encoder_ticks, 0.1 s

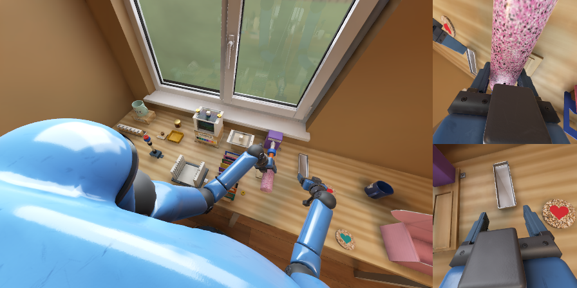R joints 9 7 87 18 -47 -23, 641 -252 74, 76 11 -64, 14 -99 0, 78. L joints -20 17 85 20 -77 -148, 574 -42 96, 28 -45 -85, -14 85 -50, 59. Torso joints 684. Base. Camera 92 36 842, 53 29 -79, 48 -88 0
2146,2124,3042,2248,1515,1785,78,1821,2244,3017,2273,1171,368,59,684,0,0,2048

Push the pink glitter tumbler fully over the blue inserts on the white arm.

2146,2127,3036,2247,1517,1785,78,1831,2270,2980,2276,1183,358,49,684,0,0,2048
